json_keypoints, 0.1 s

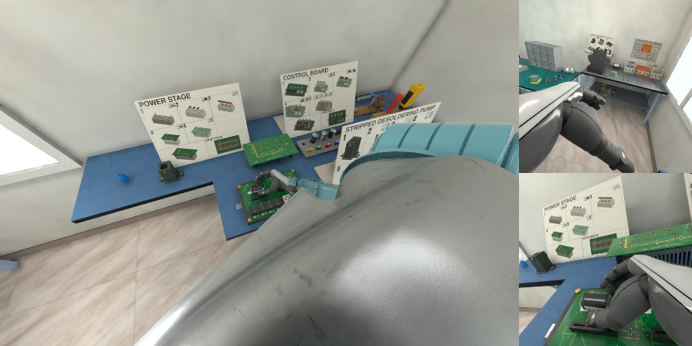R 346 -291 824, 44 72 -54, 85 -52 0, 42, tips 15 18 124, 21 76 125, 4 75 125. L 421 297 1185, 76 11 -64, 15 -99 0, 96, tips 15 12 123, 21 -106 124, 4 -106 125. Base. Head -44 56. Camera 90 -49 1448, 40 -38 -83, -69 -72 0
{"right": {"points": [293.4, -377.2, 889.0, 319.5, -274.7, 824.4, 372.7, -307.3, 824.3], "thumb": [15.3, 18.0, 124.0], "index": [21.2, 75.6, 125.0], "middle": [4.4, 75.0, 125.4]}, "left": {"points": [329.6, 283.5, 1261.9, 428.9, 239.4, 1184.7, 412.1, 354.2, 1184.6], "thumb": [15.2, 12.0, 123.1], "index": [21.2, -105.6, 124.3], "middle": [4.1, -106.2, 125.3]}, "base": [0.0, 0.0, 0.000], "head": [-0.762, 0.979]}

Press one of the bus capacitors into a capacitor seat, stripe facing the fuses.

{"right": {"points": [293.4, -377.1, 885.4, 319.5, -274.7, 820.6, 372.7, -307.2, 820.6], "thumb": [15.4, 17.9, 124.0]}, "base": [-0.1, -0.2, 0.000]}
